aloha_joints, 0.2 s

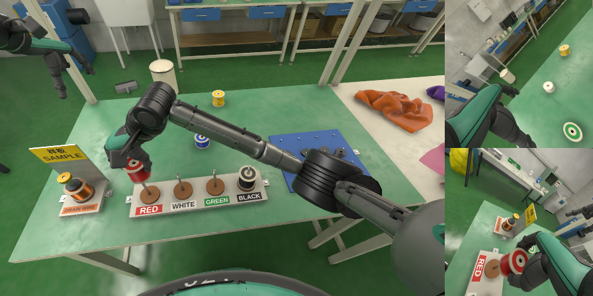R joints 50 6 -61 98 46 -76 3, 389 166 168, 0 0 -100, 36 93 0, 43, tips 15 15 124, 24 73 125, 6 73 126, -11 42 56, -22 42 51. L joints 63 46 -38 76 63 -74 -2, 624 322 267, 0 -1 -100, -96 29 -1, 96, tips 15 12 123, 24 -105 124, 6 -106 125, -10 -40 66, -21 -39 60. Torso joints 338. Base. Head -8 49. Camera 95 -10 569, 62 -9 -78, -13 -99 1
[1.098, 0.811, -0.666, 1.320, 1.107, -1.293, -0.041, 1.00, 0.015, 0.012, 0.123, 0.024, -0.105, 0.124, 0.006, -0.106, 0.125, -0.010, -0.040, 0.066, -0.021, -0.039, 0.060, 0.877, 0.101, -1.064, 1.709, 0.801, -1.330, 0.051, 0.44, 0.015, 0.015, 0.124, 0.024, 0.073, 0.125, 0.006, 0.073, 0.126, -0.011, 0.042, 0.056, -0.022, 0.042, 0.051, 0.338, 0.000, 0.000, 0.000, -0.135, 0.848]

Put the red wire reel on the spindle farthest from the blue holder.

[1.097, 0.812, -0.665, 1.322, 1.107, -1.293, -0.040, 1.00, 0.015, 0.012, 0.123, 0.023, -0.106, 0.124, 0.006, -0.106, 0.125, -0.010, -0.040, 0.066, -0.021, -0.039, 0.059, 0.867, 0.090, -1.078, 1.701, 0.786, -1.316, 0.053, 0.29, 0.016, 0.033, 0.121, 0.023, 0.063, 0.123, 0.006, 0.064, 0.123, -0.011, 0.043, 0.056, -0.021, 0.042, 0.051, 0.338, 0.000, 0.000, 0.000, -0.137, 0.846]
